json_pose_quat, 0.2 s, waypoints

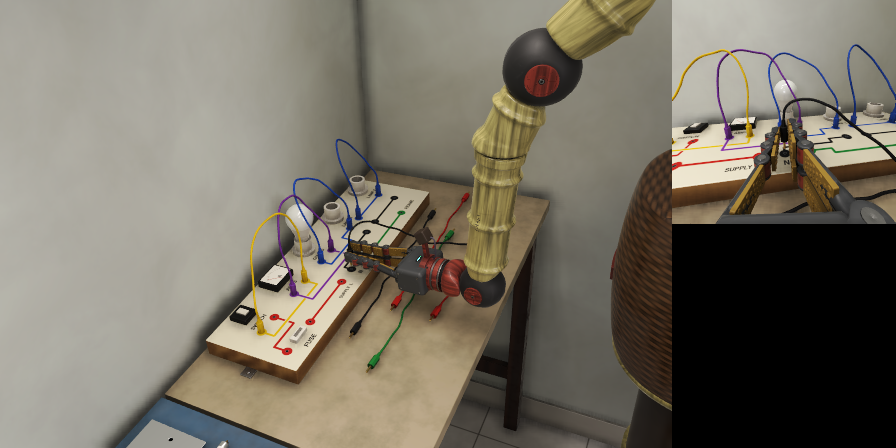R 681 54 79, 99 -12 -10, -12 -99 0, 12. Base. Camera 145 1004 878, 43 -71 -55, -88 -46 -9
{"arm": {"position": [0.681, 0.054, 0.079], "rotation": [0.042, 0.742, -0.044, 0.668], "gripper": 0.012}, "base": [0.000, 0.000, 0.000]}

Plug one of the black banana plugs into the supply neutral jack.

{"arm": {"position": [0.681, 0.054, 0.071], "rotation": [0.046, 0.740, -0.046, 0.669], "gripper": 0.000}}
